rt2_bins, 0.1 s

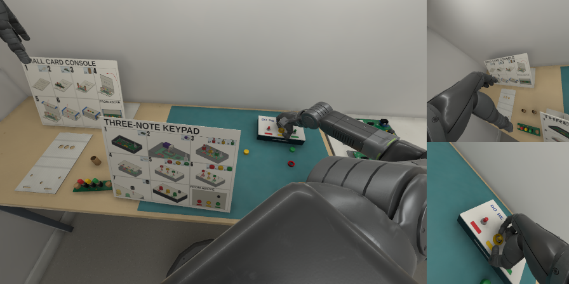R 306 -595 35, -1 0 -100, 92 -40 -1, 18, tips 17 23 106, 18 68 107, 7 45 63, -10 43 56, -22 42 51. L 601 59 467, 0 0 -100, -100 0 0, 96, tips 15 12 123, 21 -106 124, 4 -106 125, -13 -107 122, -28 -104 102. Base. Head -35 52. Camera 54 -46 642, 50 -35 -79, -57 -82 0

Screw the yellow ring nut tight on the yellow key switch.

0 129 128 128 128 127 149 217 129 129 127 129 126 127 128 128 127 128 128 128 128 128 128 128 128 128 128 128 128 0 128 128 128 128 128 128 128 128 128 128 128 128 128 128 128 128 128 128 128 128
